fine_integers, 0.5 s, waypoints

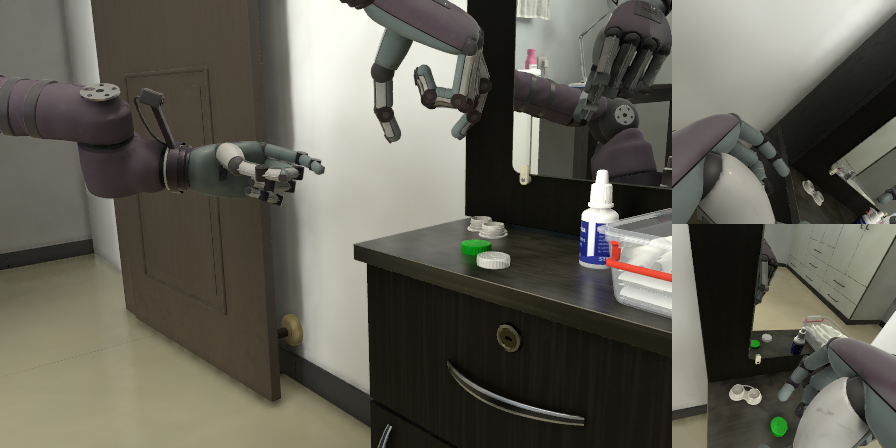R 657 -416 749, 32 19 -93, 56 -83 2, 30, tips 15 9 140, 15 74 141, 7 35 80, -9 32 70, -23 32 62. L 691 -229 692, -7 -99 -12, -100 7 0, 31, tips 15 -9 140, 14 -75 140, 7 -35 80, -9 -33 70, -22 -32 63. Camera 92 -680 789, 81 54 -21, 55 -84 -4
65653,-41648,74887,-28639,-8768,-5709,3018,1509,927,13962,1489,7394,14096,653,3496,7971,-884,3247,7015,-2253,3155,6226,69073,-22886,69240,12388,-13348,10971,3071,1466,-923,13992,1448,-7472,14017,698,-3516,7956,-900,-3270,6959,-2242,-3176,6270

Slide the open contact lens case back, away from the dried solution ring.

64402,-41034,75906,-28620,-8764,-5664,3041,1512,904,13961,1493,7402,14093,653,3490,7949,-883,3246,7026,-2253,3149,6210,69020,-22707,69331,12380,-13354,10956,3065,1474,-956,13950,1452,-7478,14014,699,-3517,7968,-898,-3269,6969,-2240,-3176,6279
